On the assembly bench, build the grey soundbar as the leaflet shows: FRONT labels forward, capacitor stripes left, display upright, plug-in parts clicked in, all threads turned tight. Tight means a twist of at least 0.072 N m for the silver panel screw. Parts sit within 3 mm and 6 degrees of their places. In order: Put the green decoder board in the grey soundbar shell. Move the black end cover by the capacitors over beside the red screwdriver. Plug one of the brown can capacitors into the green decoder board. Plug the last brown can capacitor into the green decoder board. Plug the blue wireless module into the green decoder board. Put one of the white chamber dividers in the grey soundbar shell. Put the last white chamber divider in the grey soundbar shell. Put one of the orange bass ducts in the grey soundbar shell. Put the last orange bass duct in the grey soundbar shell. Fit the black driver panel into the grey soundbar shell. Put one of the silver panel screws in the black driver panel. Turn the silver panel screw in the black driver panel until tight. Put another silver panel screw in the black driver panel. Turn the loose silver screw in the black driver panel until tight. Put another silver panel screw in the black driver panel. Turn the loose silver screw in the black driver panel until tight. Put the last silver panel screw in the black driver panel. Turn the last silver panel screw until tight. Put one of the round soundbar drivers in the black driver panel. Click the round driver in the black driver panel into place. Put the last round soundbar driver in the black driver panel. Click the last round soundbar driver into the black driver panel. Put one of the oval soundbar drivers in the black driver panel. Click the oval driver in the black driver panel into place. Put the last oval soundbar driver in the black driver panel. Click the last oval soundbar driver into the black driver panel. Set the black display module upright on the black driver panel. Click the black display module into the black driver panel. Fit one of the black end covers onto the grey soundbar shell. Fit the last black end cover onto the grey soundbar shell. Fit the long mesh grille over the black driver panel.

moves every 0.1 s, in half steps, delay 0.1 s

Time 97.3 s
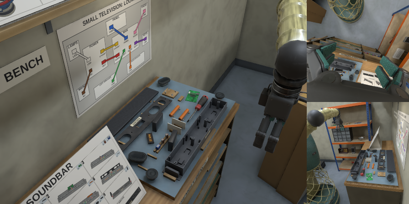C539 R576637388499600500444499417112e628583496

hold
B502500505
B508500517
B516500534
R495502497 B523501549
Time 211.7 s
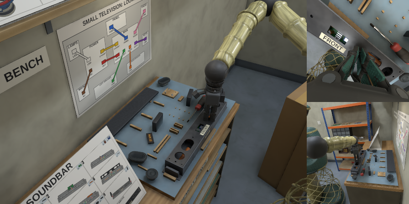C539 R559703481499600500538500592008e630612571

R493500492500602500500e491486491
R493500492500602500500e490484490
R492500493500604500500e490486490
R491500496500604500500e490488490
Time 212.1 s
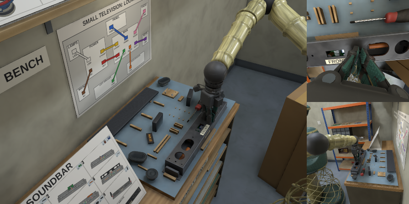C539 R557703479500600500592501540008e628609569

R489500497500604500500e491486491
R488500499500604500500e493484490
R493500499500576500500
R497500499500534500500
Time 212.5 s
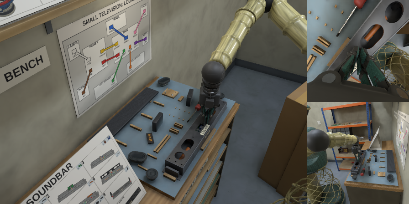C539 R555703479500600500595500469008e627606567

hold
hold
R500500500500498500510
R500500500500498500507
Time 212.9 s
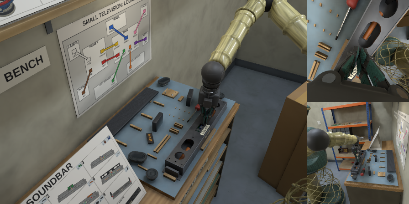C539 R555703479499600500595500469018e627605567

hold
hold
R502500499500488500500
R505500497500448500500
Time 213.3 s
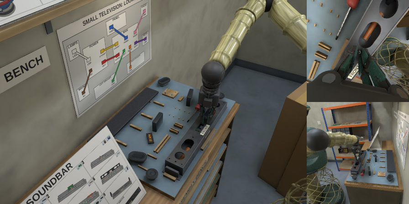C539 R555703479499600500596500472015e627606567

R508500498500410500500
R512500501500396500500e508520511
R512500501499396498500e510520515
R509500504500398500500e508518511
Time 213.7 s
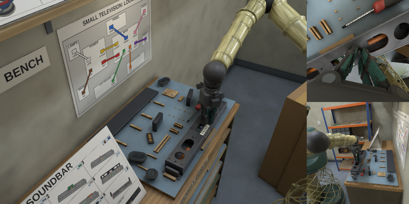C539 R558703479500600500591500542015e628609569

R507500505500398500500e511514512
R507500505500398500500e510516510
R505500509500396500500e513514511
R503500510500398500500e513512511
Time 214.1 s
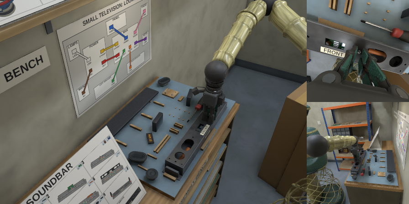C539 R559703481500600500528500596015e631612571

R500500509500398500500e510514510
R500500509500396500500e507518508
R498500508500396500500
R496500509500398500500
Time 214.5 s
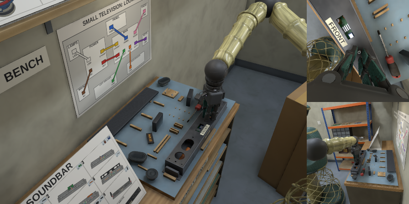C539 R559703483500600500461500592015e632615573

R493500508500398500500
R491498505500398500500
R491500505500398500500e500514504
R492500502500398500500e497516504
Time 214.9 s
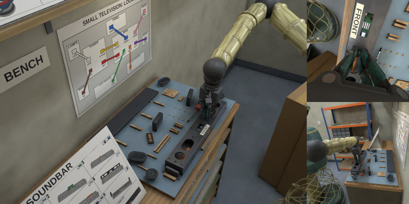C539 R557703484500600500408500540015e633617574

R491500500500398500500
R488500499500398500500
R489500497500398500500
R490500494500398500500
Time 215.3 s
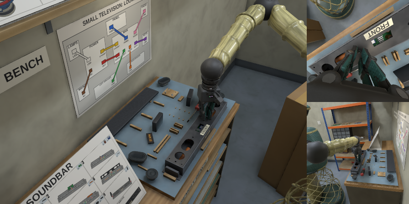C539 R555703485500600500406500466015e631618574

R492500493500396500500e490510499
R493500492500396500500e490512499
R494500489500396500500e491510500
R496500488500394500500
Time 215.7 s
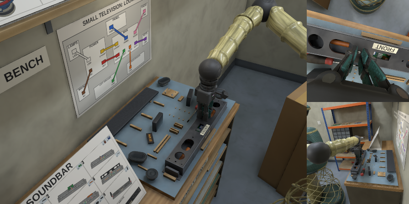C539 R554703483500600500457500410015e629620573

R498500488500392500500
R500500487498392501500
R502500487498394501500
R504500491500394500485e496510502
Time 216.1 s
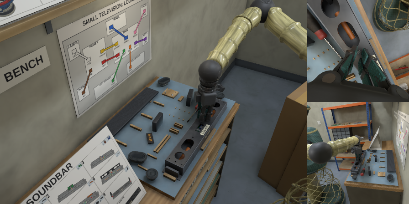C539 R554703480500600500544500410015e627621572

R503500494500424500500
R503500496500468500500
hold
hold
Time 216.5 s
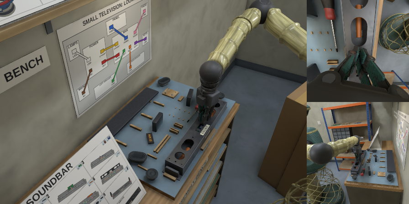C539 R554703480500600500564500423008e627622573

R498500501500532500500
R497500506500576500500
R496500509500600500500
R499500510500606500500e509498504
